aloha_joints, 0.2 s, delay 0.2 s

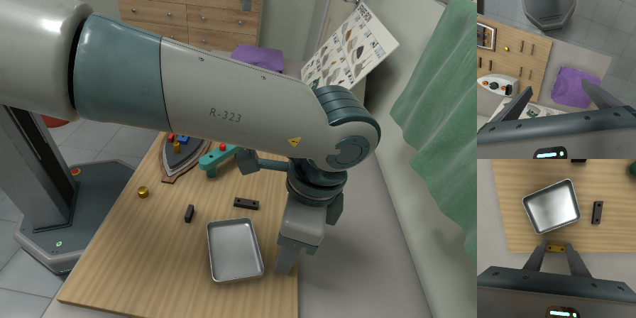R joints -45 116 23 69 117 -74 24, 557 -702 35, 0 0 -100, 56 83 0, 49. L joints 119 5 -99 62 -62 98 -124, 660 -14 263, 0 0 -100, 0 100 0, 128. Torso joints 540. Base. Camera 394 -882 448, 24 69 -68, 96 -28 6
[2.080, 0.094, -1.732, 1.078, -1.073, 1.715, -2.161, 1.00, -0.790, 2.033, 0.395, 1.208, 2.045, -1.290, 0.427, 0.38, 0.540, 0.000, 0.000, 0.000]

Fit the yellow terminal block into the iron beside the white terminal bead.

[2.080, 0.095, -1.732, 1.080, -1.073, 1.714, -2.160, 1.00, -0.729, 2.037, 0.390, 1.223, 2.038, -1.339, 0.426, 0.31, 0.540, 0.000, 0.000, 0.000]
